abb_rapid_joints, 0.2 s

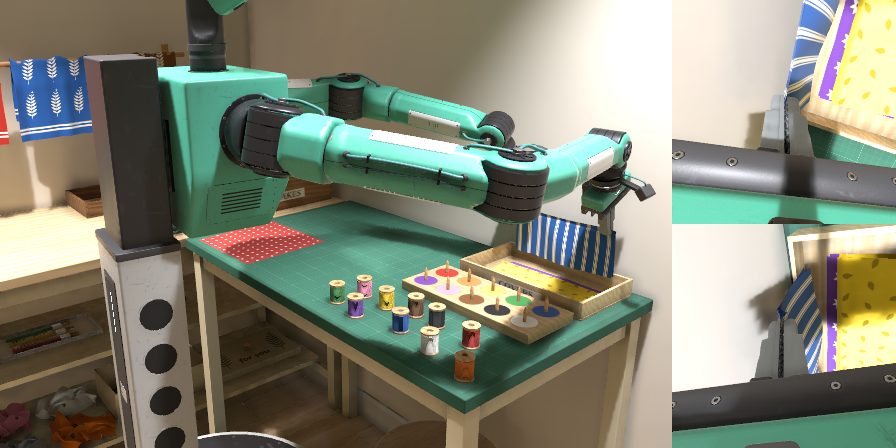R joints 77 55 -77 75 -95 65 -81, 755 -431 950, 40 18 -90, -90 -11 -42, 2. L joints 92 -17 -106 45 -99 63 -17, 732 -224 950, 43 -10 -90, -90 -10 -42, 2. Torso joints 630. Base. Camera -410 -1254 1395, 49 81 -31, 85 -52 -2
T_ROB_R: MoveAbsJ [77.2,54.9,-76.7,74.5,-95.4,64.8,-80.5], vmax, fine, tool0;
T_ROB_R: g_MoveTo 1.7;
T_ROB_L: MoveAbsJ [92.2,-17.5,-105.6,45.4,-98.9,63.4,-16.8], vmax, fine, tool0;
T_ROB_L: g_MoveTo 1.7;
Set_torso [630.4];
Set_base [0.0,0.0,0.0];

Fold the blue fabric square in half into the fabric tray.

T_ROB_R: MoveAbsJ [76.7,54.5,-76.8,74.0,-95.5,64.2,-80.8], vmax, fine, tool0;
T_ROB_R: g_MoveTo 0.3;
T_ROB_L: MoveAbsJ [91.6,-17.8,-105.8,44.5,-99.0,62.9,-17.3], vmax, fine, tool0;
T_ROB_L: g_MoveTo 0.6;
